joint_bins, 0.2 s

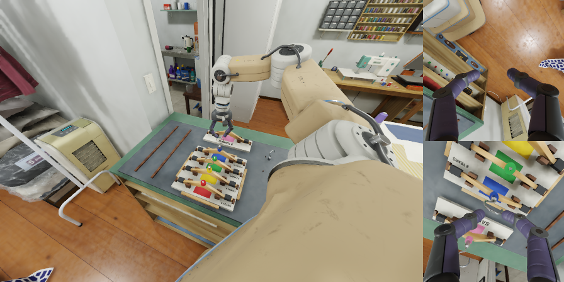R joints 111 58 -122 83 -78 12 67, 391 -490 195, 0 0 -100, 70 72 0, 25, tips 0 -21 146, 0 20 147. L joints 111 34 -109 109 -77 13 51, 374 249 228, 0 0 -100, 39 92 0, 41, tips 0 29 146, 0 -29 146. Torso joints 635. Base. Head -48 43. Camera 72 -63 650, 49 -55 -68, -75 -67 0

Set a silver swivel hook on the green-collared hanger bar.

128 128 128 128 128 128 128 53 128 128 128 128 129 128 128 128 128 128 128 128 128 83 128 128 128 128 128 128 128 128 128 128 128 128
